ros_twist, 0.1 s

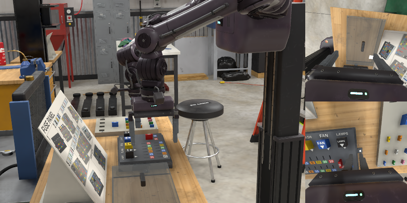R 443 -143 60, 0 0 -100, -12 -99 0, 19. L 475 315 163, 0 0 -100, 99 -12 0, 110. Base. Camera 697 1354 565, -20 -94 -26, -98 22 -3

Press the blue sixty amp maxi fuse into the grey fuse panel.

right_twist: {linear: {x: 0.092, y: -0.210, z: -0.009}, angular: {x: 0.00, y: 0.00, z: 0.00}}
right_gripper: {position: 0.019}
left_twist: {linear: {x: 0.002, y: -0.003, z: 0.000}, angular: {x: 0.00, y: 0.00, z: 0.00}}
left_gripper: {position: 0.110}
cmd_vel: {linear: {x: 0.000, y: 0.000}, angular: {z: 0.00}}
